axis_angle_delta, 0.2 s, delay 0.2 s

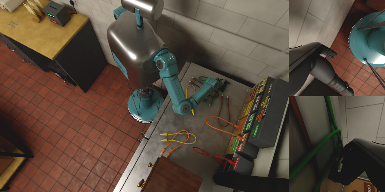R 410 -517 1061, 29 -57 -77, 90 44 0, 7, tips 17 31 106, 18 63 107, 6 43 74. L 93 230 657, -75 -4 -66, -65 -16 75, 96, tips 15 12 123, 21 -106 124, 4 -106 125. Base. Camera -373 -656 2282, 19 34 -92, 82 -58 -5

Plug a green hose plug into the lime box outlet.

right position: -0.1 0.0 -0.2; rotation: -0.02 0.99 -0.11 0.2; gripper: 0.2; thumb: 0.0 0.3 -0.2; index: 0.0 -0.6 -0.2; middle: 0.0 0.0 -0.1
left position: 0.0 0.0 0.0; middle: 0.0 0.0 0.0
